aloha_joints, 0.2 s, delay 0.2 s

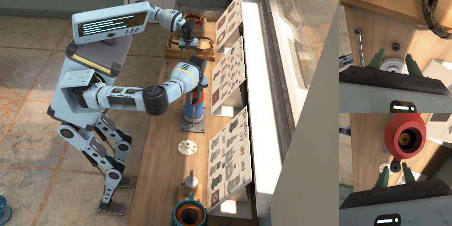R joints 127 18 -96 86 -78 88 -56, 522 -52 206, 0 1 -100, 83 55 0, 36. L joints 99 80 -83 101 -95 82 113, 438 495 81, 0 0 -100, 100 3 0, 59. Torso joints 422. Base. Camera 581 -1389 1360, -10 72 -68, 99 13 0
[1.731, 1.398, -1.452, 1.762, -1.651, 1.432, 1.973, 0.53, 2.214, 0.313, -1.683, 1.508, -1.368, 1.532, -0.977, 0.33, 0.422, 0.000, 0.000, 0.000]

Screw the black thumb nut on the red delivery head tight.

[1.734, 1.400, -1.450, 1.764, -1.650, 1.434, 1.973, 0.53, 2.182, 0.319, -1.631, 1.514, -1.404, 1.567, -1.924, 0.33, 0.421, 0.000, 0.000, 0.000]
